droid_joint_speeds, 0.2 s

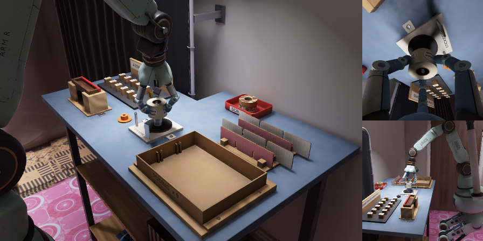R joints -17 10 112 11 38 -112, 423 172 83, 12 21 -97, -51 85 13, 52, tips 0 -34 146, 30 17 146, -29 17 146. Torso joints 167. Base. Camera -21 -557 481, 52 71 -47, 80 -60 -3

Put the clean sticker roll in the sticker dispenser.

[0.00, 0.05, 0.03, 0.02, -0.07, -0.03, 0.74, 0.000, 0.000, 0.000, 0.000, 0.000, 0.000, 0.000, 0.000, 0.000, 0.000, 0.000, 0.000, 0.00]
